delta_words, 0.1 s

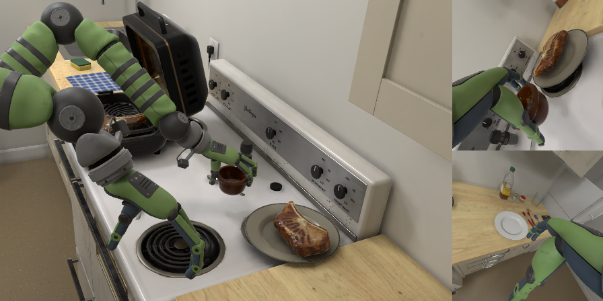R -80 527 605, 0 100 0, 95 0 -31, 118, tips 15 -28 141, 23 110 144, 6 110 144. L 69 752 1201, 26 90 36, -96 22 16, 92, tips 15 16 145, 26 -90 146, 1 -92 146. Camera 853, 3 48 88, 100 -7 0

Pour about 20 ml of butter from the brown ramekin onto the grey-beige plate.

R right 0 tipaway 0 L right 30 up 4 near 65 tipnear 2 cw 11 tipleft 1 close 15t500487503i499510500m500511499
